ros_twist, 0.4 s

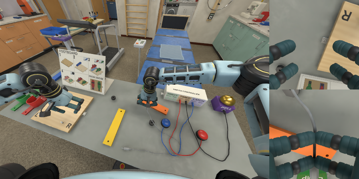R 428 -62 110, -2 0 -100, 11 99 0, 0, tips 19 -5 109, 19 7 109, -19 7 107, -19 -6 107. L 342 321 181, 0 0 -100, -1 100 0, 44, tips 19 30 114, 19 -30 114, -19 -30 114, -19 30 114. Base. Camera 132 3 586, 66 2 -75, 3 -100 0

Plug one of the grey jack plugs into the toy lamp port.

right_twist: {linear: {x: 0.065, y: -0.007, z: -0.108}, angular: {x: 0.00, y: -0.02, z: -0.10}}
right_gripper: {position: 0.000}
right_thumb: {thumb_x: 0.000, thumb_y: 0.000, thumb_z: 0.000}
right_index: {index_x: 0.000, index_y: 0.000, index_z: 0.000}
right_middle: {middle_x: 0.000, middle_y: 0.000, middle_z: 0.000}
right_ring: {ring_x: 0.000, ring_y: 0.000, ring_z: 0.000}
left_twist: {linear: {x: -0.001, y: 0.002, z: 0.000}, angular: {x: 0.00, y: 0.00, z: 0.00}}
left_gripper: {position: 0.044}
left_thumb: {thumb_x: 0.000, thumb_y: 0.000, thumb_z: 0.000}
left_index: {index_x: 0.000, index_y: 0.000, index_z: 0.000}
left_middle: {middle_x: 0.000, middle_y: 0.000, middle_z: 0.000}
left_ring: {ring_x: 0.000, ring_y: 0.000, ring_z: 0.000}
cmd_vel: {linear: {x: 0.000, y: 0.000}, angular: {z: 0.000}}
